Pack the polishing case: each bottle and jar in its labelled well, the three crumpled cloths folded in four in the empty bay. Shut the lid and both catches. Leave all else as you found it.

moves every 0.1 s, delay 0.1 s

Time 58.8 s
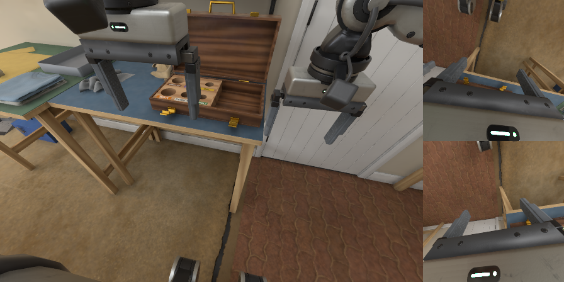C547 R541560311500600500402500519110e603515275 L475538304500600500402500520110e405499301 E511547

hold
E500489
E500464
E499432
E499409
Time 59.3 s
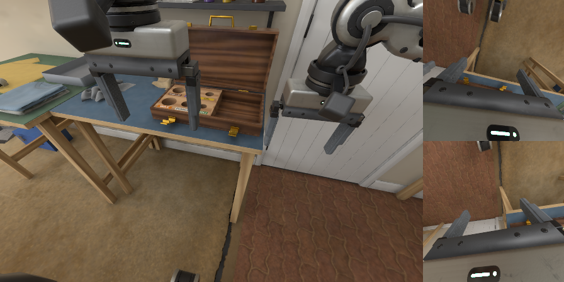C542 R541561310500600500402500519110e603516274 L475540303500600500402500520110e405501300 E511542

E499405
E500423
hold
hold
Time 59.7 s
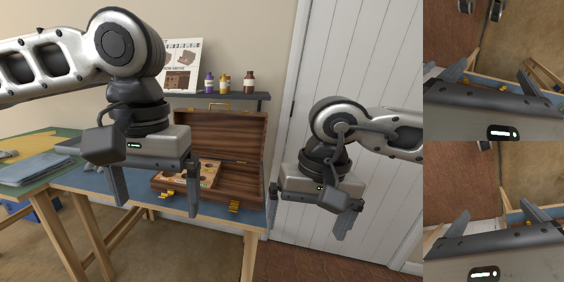C521 R541569307500600500402500519110e603524271 L475548300500600500402500520110e405509297 E511521

hold
hold
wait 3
R500499500 L500499500
R500495500e500495500 L500495500e500495500
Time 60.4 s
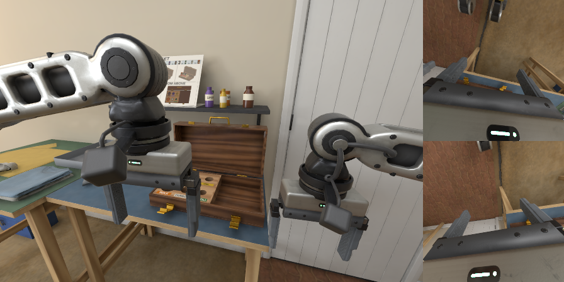C518 R541570307500600500402500519110e603525271 L475549300500600500402500520110e405510297 E511518

R500489500e500489500 L500489500e500489500
R500483500e500483500 L500484500e500483500
R500479500e500480500 L500479500e500480500
R500474500e499477500 L500474500e501477500
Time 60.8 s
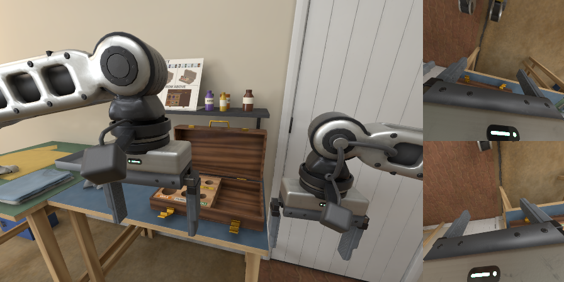C518 R541570307500600500402500519110e603526271 L475549300500600500402500520110e405511297 E511518

R500475500e499477500 L500474500e501477500
R500478500e500478500 L500478500e500478500
R500479500e500478500 L500479500e500478500
R500479500e500478500 L500479500e500478500
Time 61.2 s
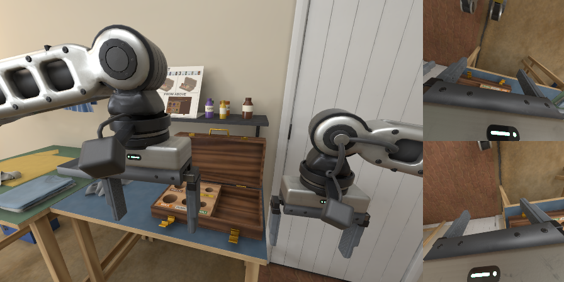C518 R541569307500600500402500519110e603526271 L475548300500600500402500520110e406511297 E511518

R500479500e500479500 L500479500e500479500
R500479500e500480500 L500480500e500480500
R500480500e500480500 L500480500e500480500
R500480500e500480500 L500480500e500480500
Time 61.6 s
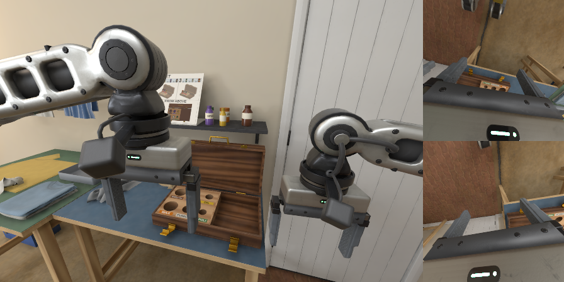C518 R541569307500600500402500519110e603526271 L475548300500600500402500520110e406511297 E511518

R500480500e500480500 L500480500e500480500
R500480500e500480500 L500480500e500480500
R500481500e500480500 L500481500e500480500
R500481500e500480500 L500481500e500480500
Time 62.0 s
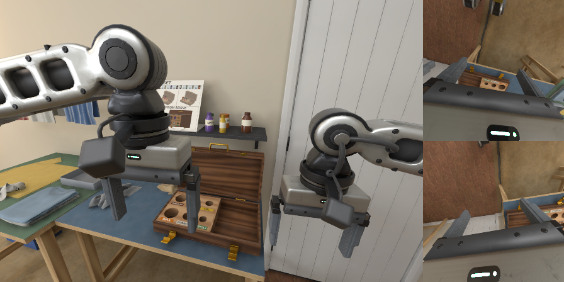C518 R541569307500600500402500519110e603526271 L475547300500600500402500520110e406511297 E511518

R500483500e500481500 L500483500e499481500
R500488500e501485500 L500488500e499484501
R500495500e501493500 L500495500
hold
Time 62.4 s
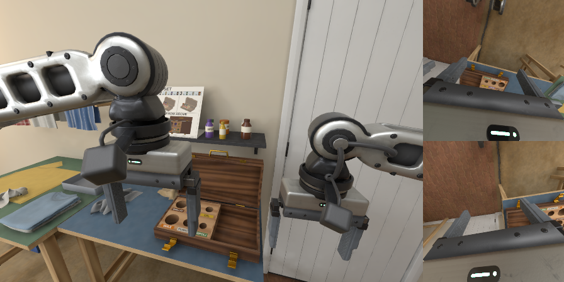C518 R541571307500600500402500519110e603526271 L476549300500600500402500520110e405511297 E511518

hold
hold
hold
hold
B500500504
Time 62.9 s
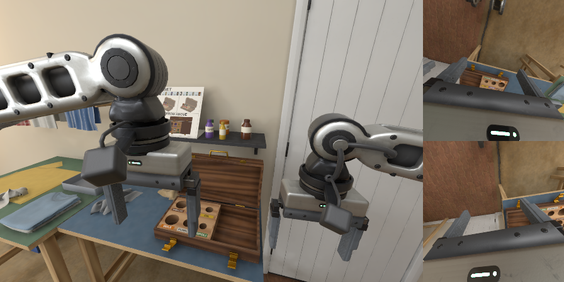C518 R541570307500600500402500519110e603526271 L475549300500600500402500520110e405510297 E511518

B500500511
B500500521
B500500530
R499499500 L499500500 B500500539
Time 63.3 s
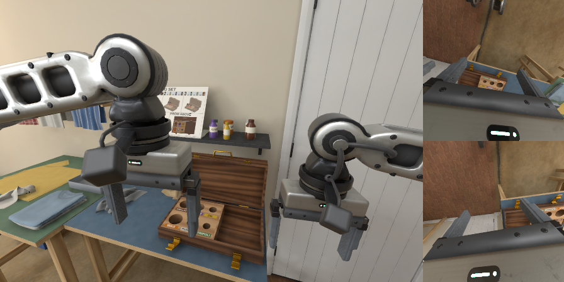C518 R541570307500600500402500519110e603526271 L475549300500600500402500520110e405510297 E511518

B500500547
R499500500 B500500555
B500500562
R499500500 B500500567
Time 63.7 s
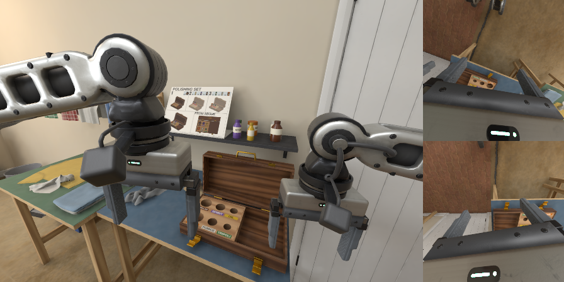C518 R541570307500600500402500519110e603525271 L475549300500600500402500520110e405510297 E511518

B500500572
L499499500 B500500575
B500500578
B500500580
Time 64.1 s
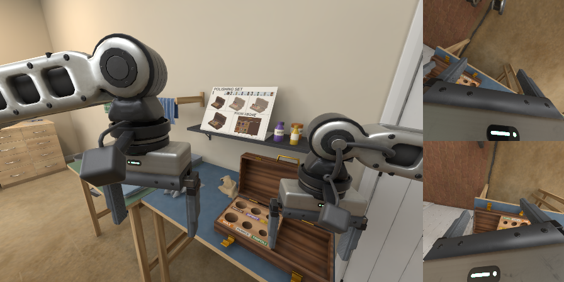C518 R541570307500600500402500519110e603525271 L475549300500600500402500520110e405510297 E511518

B500500580
B500500579
R500500500 B500500578
B500500575
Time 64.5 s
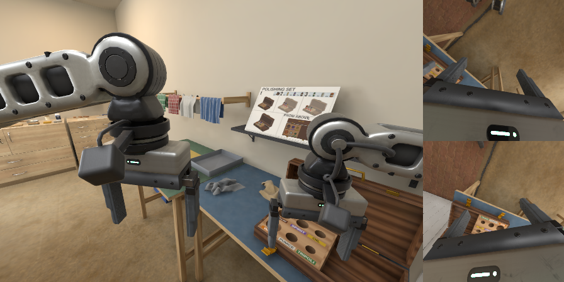C518 R541570307500600500402500519110e603525271 L475549300500600500402500520110e405510297 E511518

B500500570
B500500565
B500500559
B500500552
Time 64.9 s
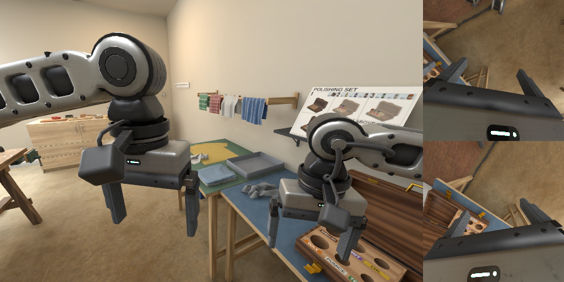C518 R541570307500600500402500519110e603525271 L475549300500600500402500520110e405510297 E511518

B500500544
R501500500 L501500500 B500500536
B500500527
B500500518
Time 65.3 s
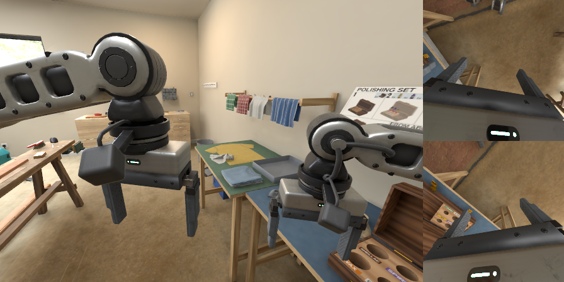C518 R541570307500600500402500519110e603525271 L475549300500600500402500520110e405510297 E511518

B500500509
R501500499 L501500500 B504500502
B515500499
B528500499
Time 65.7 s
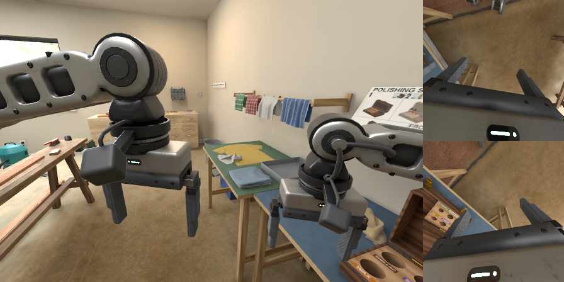C518 R541570307500600500402500519110e603526271 L475549300500600500402500520110e405510297 E511518

B540500500
R500501503 B550500500
B558500500
B562500500
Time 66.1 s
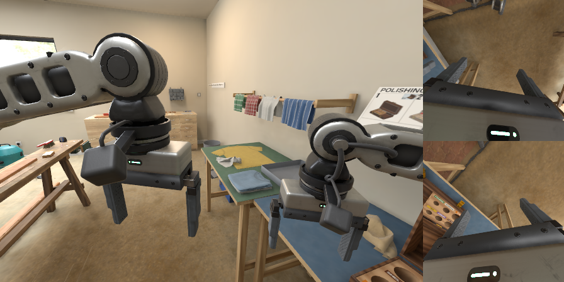C518 R541570307500600500402500520110e603526271 L476549300500600500402500520110e405510297 E511518

B562500500
B559500500
B554500500
B547500500
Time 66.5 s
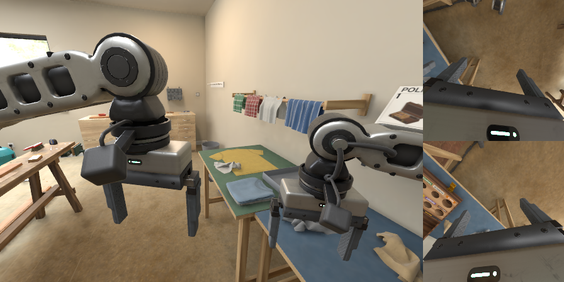C518 R541570307500600500402500519110e603525271 L475549300500600500402500520110e405510297 E511518

L500500499 B537500500
B525500500
B512500500
B503500497
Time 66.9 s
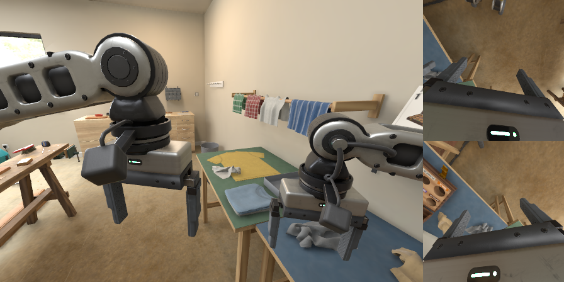C518 R541571306500600500402500519110e603525270 L475549300500600500402500520110e405510296 E511518

B501500490
B503500481
B507500472
B510500464
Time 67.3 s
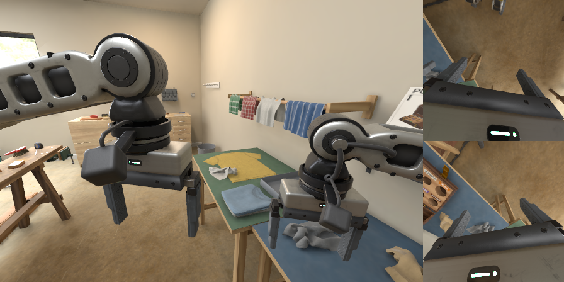C518 R541570307500600500402500519110e603526271 L476549300500600500402500520110e406510297 E511518

R501500500 B512500456
L501500500 B513499449
B514499442
R501500500 B515499436
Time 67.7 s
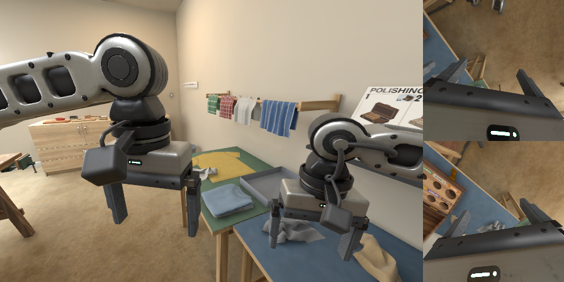C518 R541570307500600500402500519110e603526271 L476549300500600500402500520110e406510297 E511518

R501500500 B517499431
B518499427
B519499423
L501500500 B519499421
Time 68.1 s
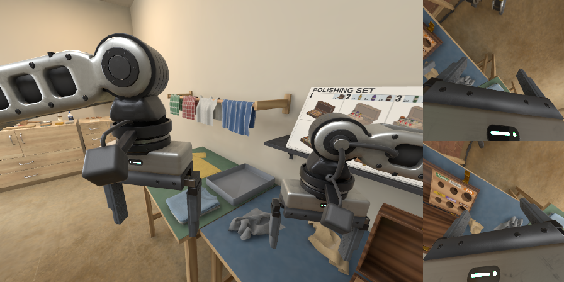C518 R541570307500600500402500519110e603526271 L476549300500600500402500520110e406510297 E511518

B519498420
B519498419
B520498419
B519499421
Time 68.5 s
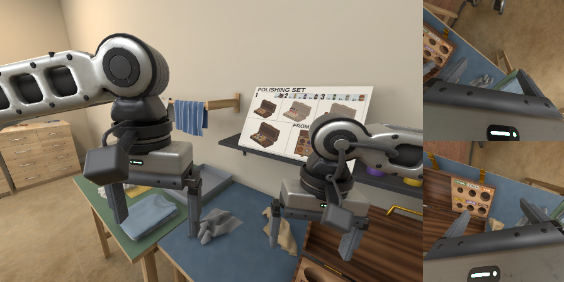C518 R541570307500600500402500519110e603526271 L476549300500600500402500520110e406510297 E511518

B518499424
B517499428
B517499432
B515499438
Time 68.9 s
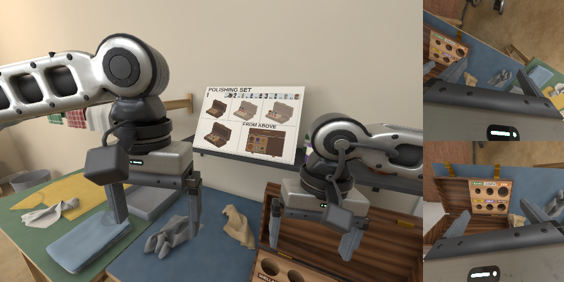C518 R541570307500600500402500519110e603526271 L476549300500600500402500520110e406510297 E511518

B514499444
B512499450
L499500500 B510500458
L499500500 B508500466
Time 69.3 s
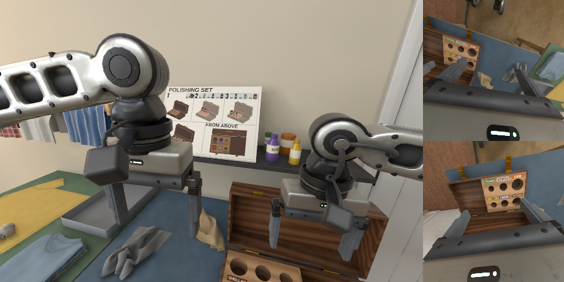C518 R541570307500600500402500519110e603526271 L476549300500600500402500520110e406510297 E511518

B506500474
R499500500 B504500483
R499500500 B502500492
L499500500
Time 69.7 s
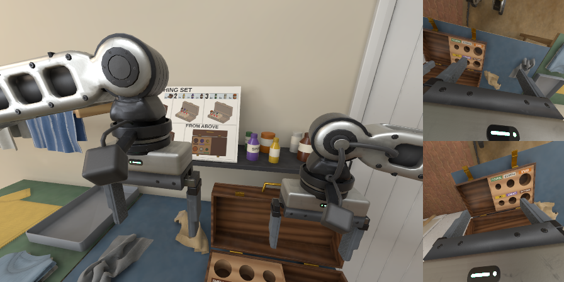C518 R541570307500600500402500519110e603526271 L476549300500600500402500520110e405510297 E511518

hold
hold
hold
hold
E495512
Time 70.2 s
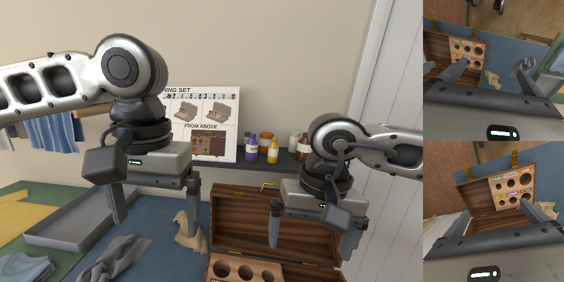C518 R541570307500600500402500519110e603526271 L476549300500600500402500520110e405510297 E511518

E484539
E471570
E463590
E463589
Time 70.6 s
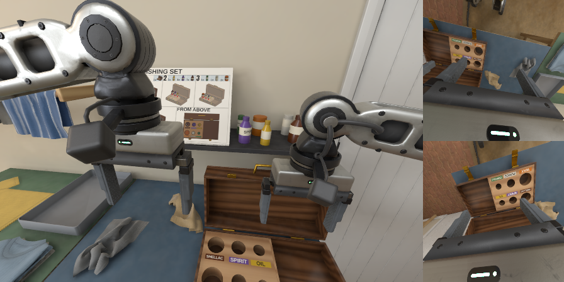C526 R537567309500600500401500514110e600522277 L471546299500600500401500514110e402507292 E508526

E473567
hold
hold
hold
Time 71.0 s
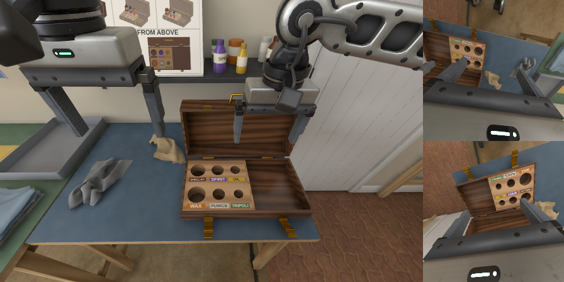C544 R525560317500600500400500500110e593516294 L462539298500600500400500501110e394500282 E500544

hold
hold
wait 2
B505500500
B518500500
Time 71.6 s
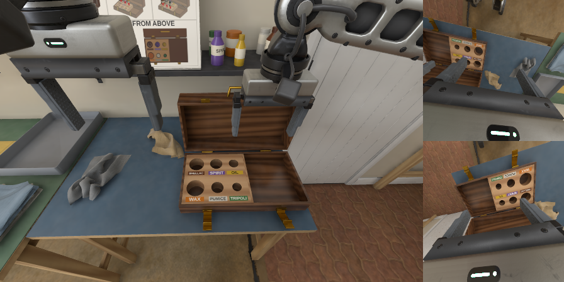C545 R525560317500600500400500500110e592515294 L462539298500600500400500500110e393500281 E500545

B534500500
B543500500
B541500500
B530500500
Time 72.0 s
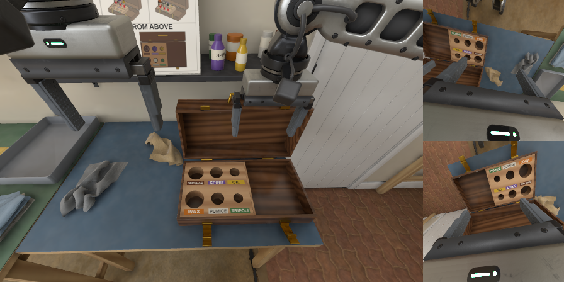C545 R525560317500600500400500500110e592515294 L462539298500600500400500500110e393500281 E500545

B513500500
hold
hold
hold
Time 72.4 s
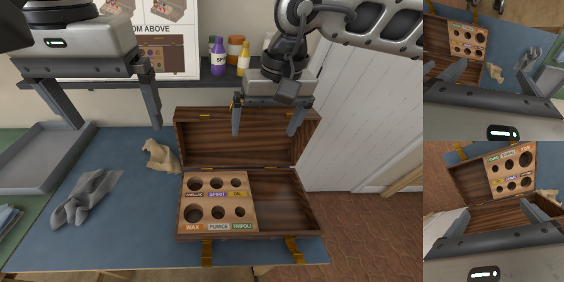C545 R525560317500600500400500500110e592515294 L462539298500600500400500500110e393500281 E500545

hold
hold
hold
R500499501500502500500 L499500499
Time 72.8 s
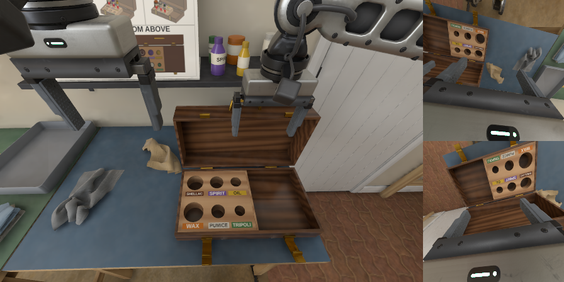C545 R525560317500600500400500500110e592515294 L462539298500600500400500500110e393500281 E500545

R501498502501504501500 L497501500
R501495504502508502500 L494501500
R502493506502512502500 L491501499
R502491508502515502500 L489501499
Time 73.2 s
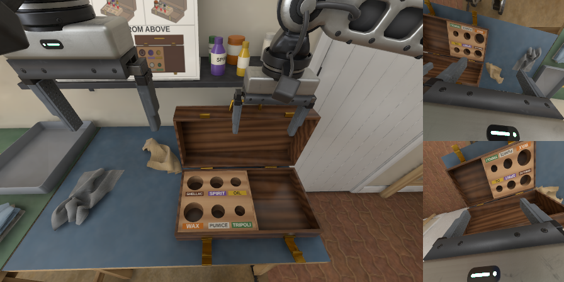C545 R525559318499600501400498506110e593515294 L460539298500600500400500500110e392501281 E500545

R503490509503517503497 L488501499
R503489509503517503500 L487501499
R503490508503517503500 L487502499500499500500
R502490509503517503500 L487502499
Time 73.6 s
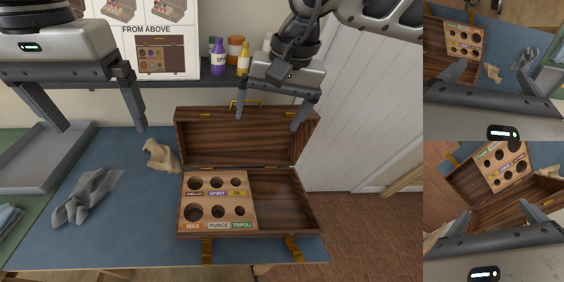C545 R526555322495600506405494530107e595513292 L455540297500600500400500500110e388503277 E500545

R503490509503517503500 L488501499
R503490509503518503500 L488501499
R503490509503518503497 L487502499
R503490509504517503500 L487502499
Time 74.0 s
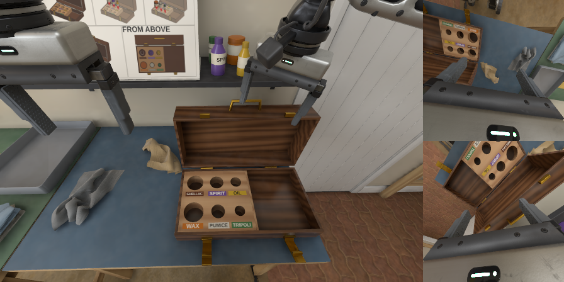C545 R527550326493599512417488554107e596511291 L450540297500600500400500500110e384505274 E500545

R503489509504517503500 L487502499
R504489509503517503500e501491496 L488501499
R504490509503517503500 L488501499
R503490509503517503500 L487502499500499500500
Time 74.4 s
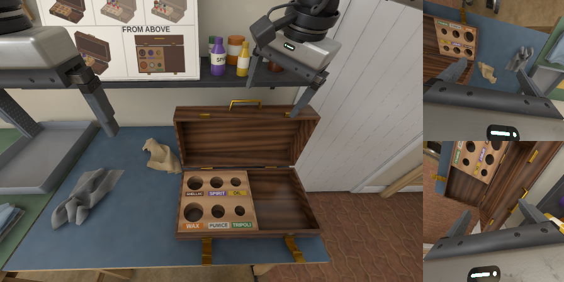C545 R529546330493598519435481573104e596509290 L444541296500600500400500499110e381508270 E500545

R503490509503517503497 L487502499
R504489509503518503500 L487501499
R504490509503518503500 L488501499
R504490509503517503500 L488501499
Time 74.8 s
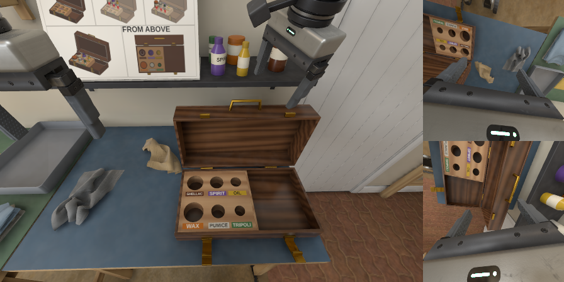C545 R530541334494597525457475587101e596506289 L438542296500600500400500499110e377511266 E500545

R504491509503517504500 L488502499
R504492510503517505500 L488502499
R505494511503516506496 L488501499
R506496512503515507500 L489501499
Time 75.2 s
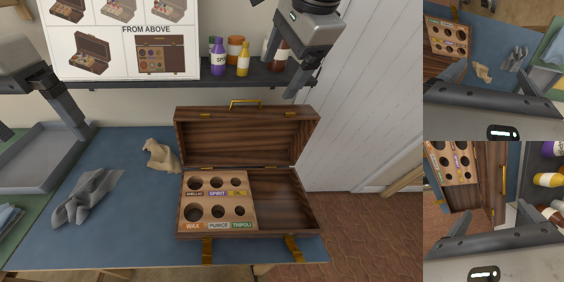C545 R532537338496595531483469594101e596505289 L433542295500600500400500499110e375513262 E500545

R506497512503515508497 L489501499
R506497513503515509500 L489501499
R506498513503516509500 L489502499
R506498513503516508500 L489502499
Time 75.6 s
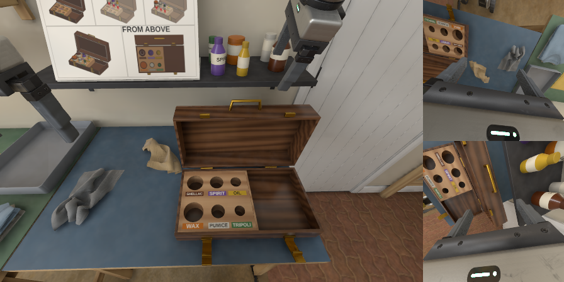C545 R535535343492593536509465593096e598506287 L428543295500600500400500499110e373516258 E500545

R506497513503515509496 L489501499
R506497513503515509500 L490501499
R507498513503515509500e504501497 L490501499
R507498513502515509500e503499497 L489501499
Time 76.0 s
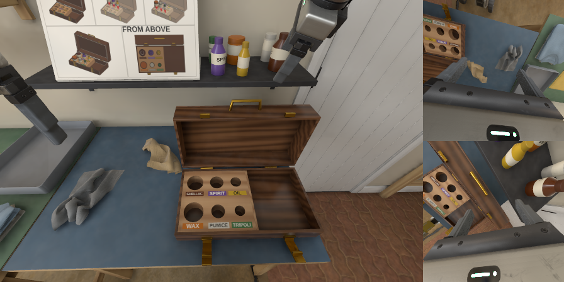C545 R537534349489590542536464586092e600507287 L423544294500600500400500499110e371518254 E500545

R506497513503515509497 L489502499
R506497513503515508500 L489502499
R507498513503515508500 L489501499
R507498513503516509500 L490501499
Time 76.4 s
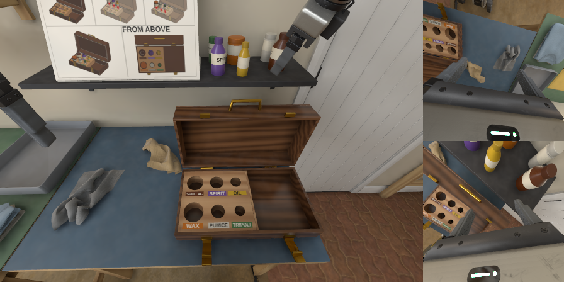C545 R540533355488587548559467574089e601508286 L419544294500600500400500499110e370520250 E500545

R507498513503516509497 L490501500
R507497513503515509500 L489501500
R507497513503515509500 L489502499
R507497513503515509500 L489502499
